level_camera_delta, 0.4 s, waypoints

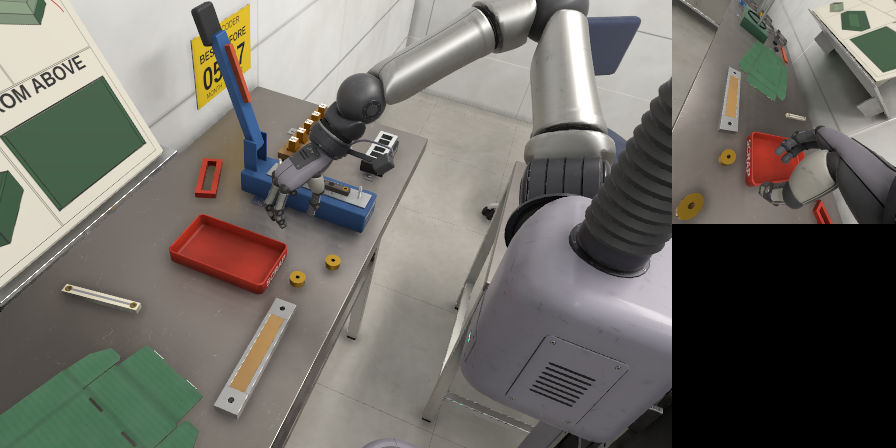R -7 534 571, 1 100 -1, -90 0 -44, 36, tips 12 15 105, 20 64 105, 5 63 105, -9 33 56. Base. Camera 645, 7 69 72, 99 -10 0

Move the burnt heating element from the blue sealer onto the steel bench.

R526500607500441501501t500500500i500500500m500500500r500500500 B500500500
